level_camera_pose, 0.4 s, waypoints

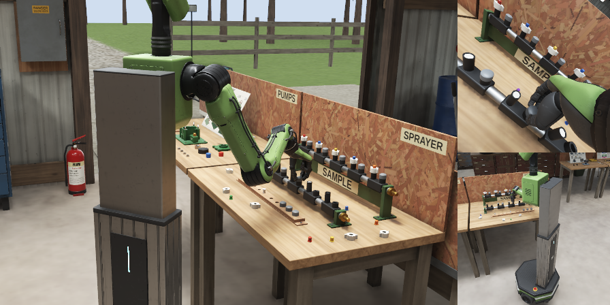R 296 654 2018, 0 100 0, 87 0 49, 17, tips 16 31 124, 24 62 125, 6 63 125, -10 44 56. Base. Camera 743, 0 27 96, 100 -2 0
R574663754500600500587500549017t500500500i500500500m500500500r500500500 B500500500

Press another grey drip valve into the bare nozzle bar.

R574663754500600500587500549023t500497500i500504500m500504500
